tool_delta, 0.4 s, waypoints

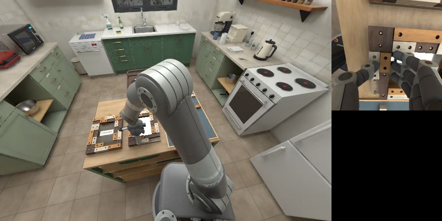R -193 745 366, -1 100 4, -21 -4 98, 28, tips 0 -30 176, 30 22 178, 0 22 179, -30 22 178. Base. Camera 814, 0 78 63, 100 0 0

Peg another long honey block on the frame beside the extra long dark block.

R462515473499500499522t500492500i500512500m500514500r500513500 B500500500
